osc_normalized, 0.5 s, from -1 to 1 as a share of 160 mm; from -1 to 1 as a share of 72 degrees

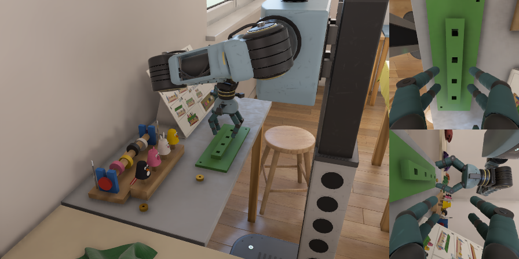R 325 -231 114, -15 99 3, -6 -4 100, 57, tips 19 -37 131, 19 37 131, -19 36 131, -19 -37 131. L 256 -98 68, 0 0 -100, 100 -1 0, 52, tips 19 34 131, 19 -34 131, -19 -34 131, -19 34 131. Base. Camera -39 902 631, 34 -81 -47, -93 -37 -3

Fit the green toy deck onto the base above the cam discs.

[0.129, -0.008, -0.002, -0.503, -0.143, 0.030, -0.01, 0.000, 0.000, 0.000, 0.000, 0.000, 0.000, 0.000, 0.000, 0.000, 0.000, 0.000, 0.000, 0.002, -0.003, -0.220, 0.002, 0.001, -0.005, 0.33, 0.000, -0.060, 0.001, 0.000, 0.058, 0.000, 0.000, 0.053, 0.001, 0.000, -0.058, 0.000, 0.000, 0.000, 0.000]
